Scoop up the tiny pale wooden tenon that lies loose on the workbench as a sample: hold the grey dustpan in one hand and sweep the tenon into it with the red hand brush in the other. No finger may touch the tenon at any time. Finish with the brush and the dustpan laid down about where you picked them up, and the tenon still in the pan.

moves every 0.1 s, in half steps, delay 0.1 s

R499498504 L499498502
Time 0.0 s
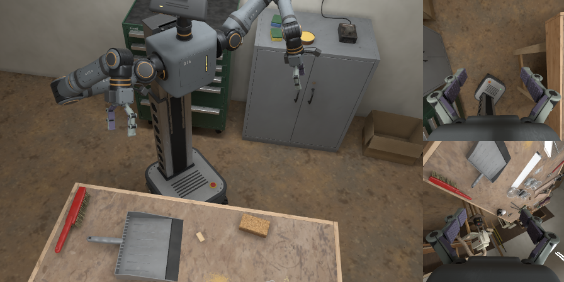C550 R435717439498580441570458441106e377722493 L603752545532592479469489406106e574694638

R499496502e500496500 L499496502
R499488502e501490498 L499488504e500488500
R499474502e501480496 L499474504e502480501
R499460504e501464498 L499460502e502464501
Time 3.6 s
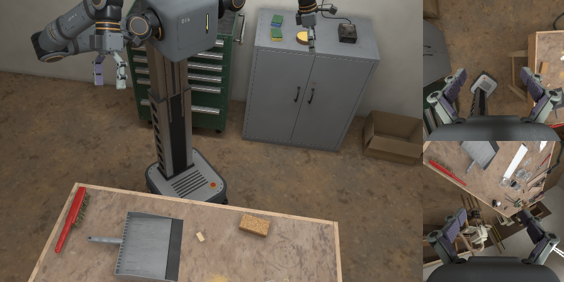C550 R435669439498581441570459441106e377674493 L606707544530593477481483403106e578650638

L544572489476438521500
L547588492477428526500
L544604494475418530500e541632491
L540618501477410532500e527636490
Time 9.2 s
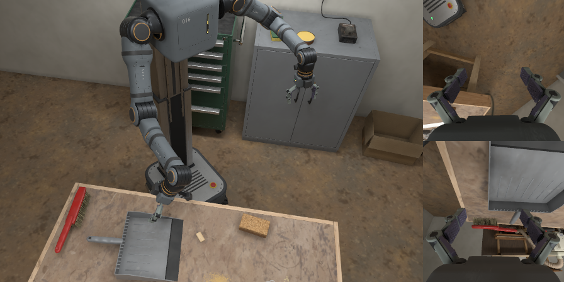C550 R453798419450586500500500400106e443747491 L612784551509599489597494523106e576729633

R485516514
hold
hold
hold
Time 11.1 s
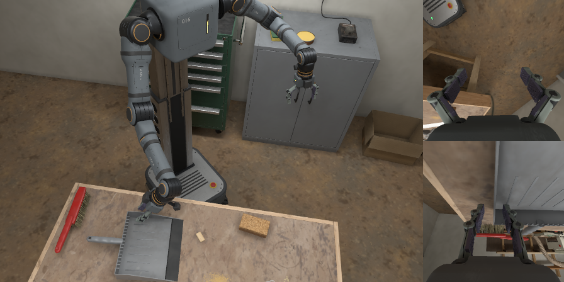C550 R441816422445583503496501400040e439749493 L612784551509599489597494523106e576729633

hold
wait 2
R497498501498500499460
hold
hold
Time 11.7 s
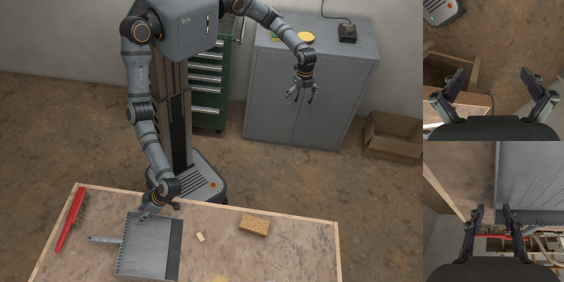C550 R441816422445584502496500400040e439749493 L612784551509599489597494523106e576730633

hold
hold
hold
hold
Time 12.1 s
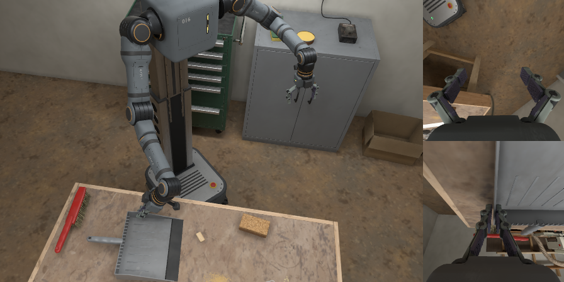C550 R441816422445584502496500400002e439749493 L612784551509599489597494523106e576730633

hold
R499492502
R499480502
R500466500
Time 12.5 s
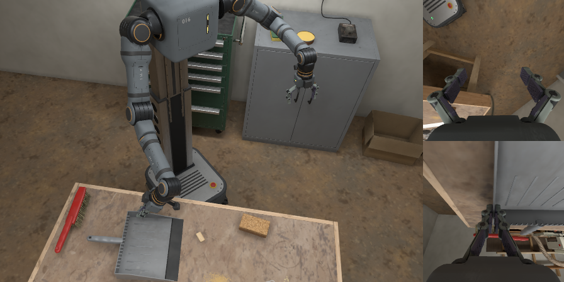C550 R441816422445584502496500400002e439749493 L612784551509599489597494523106e576730633

R498452499500500500500
R497454501
R499468504
hold
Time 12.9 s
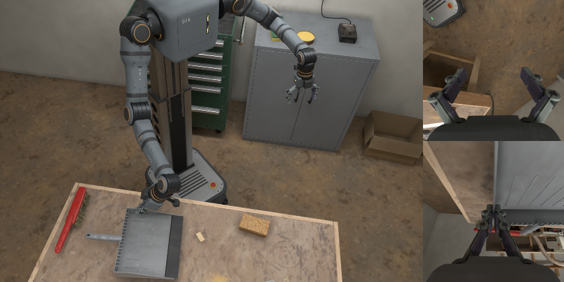C550 R441809422445584503497501400002e437749494 L612784551509599489597494523106e576729633

hold
R500496500
hold
R503496503496504499500 L494494500499496502460
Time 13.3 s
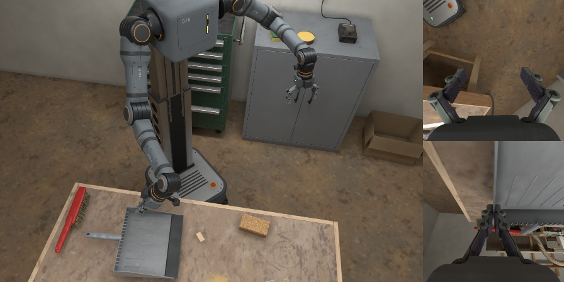C550 R441808422445584503497501400002e437749494 L612784551509599489597494523106e576729633

R513496506496512499500 L489486496496488505460
R526496511496522499500 L480476491493478508460
R537496515498530499500 L473468485492470512500
R545494517498536499500 L468464481490464516460
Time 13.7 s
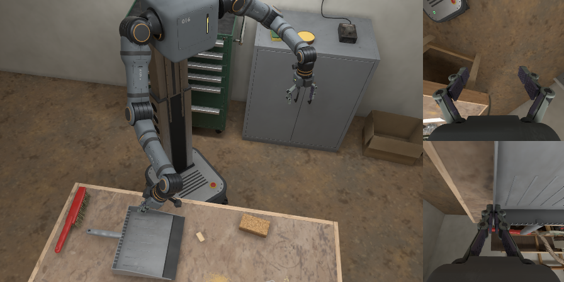C550 R443808423446584507488500401002e438748493 L610782550507599487595497531094e576729633

R550494521498540499500 L463460477489462520470
R554494522496542499500 L461458477491460520500
R555494525496542499500 L460458476491458520500
R557494525496542499500 L459460478491458520500
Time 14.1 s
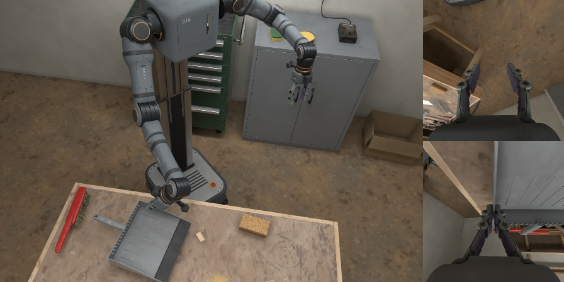C550 R452808427449584520464500407002e446745488 L604775545500598482585510552058e579726633

R556494527498542499500 L457462477493458521500
R558494528498544499500 L456464475492460523500
R560496529498542499500 L455468472492460523500
R562496529498542499500 L455472472494460523500
